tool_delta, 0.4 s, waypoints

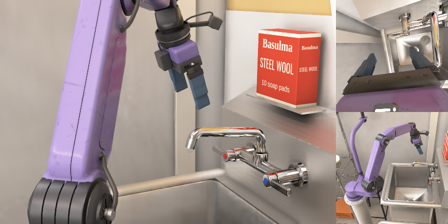R 46 205 967, 26 92 28, 40 16 -90, 94. Camera 1361, 0 25 97, 100 1 0

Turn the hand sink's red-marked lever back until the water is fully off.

done
